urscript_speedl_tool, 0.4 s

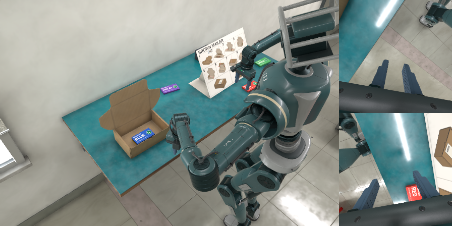R 414 999 1207, 1 100 0, -57 0 82, 72. L 46 999 726, 1 100 -2, 90 -1 -43, 30. Base. Camera 1128, 0 71 70, 100 0 0

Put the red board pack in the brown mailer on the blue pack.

speedl(in_tool([0.000, 0.000, 0.000, 0.00, 0.00, 0.00]), a=5) # right
rq_move(88) # right
speedl(in_tool([0.000, 0.000, 0.000, 0.00, 0.00, 0.00]), a=5) # left
rq_move(185) # left
set_base([-0.036, -0.171, -0.149])
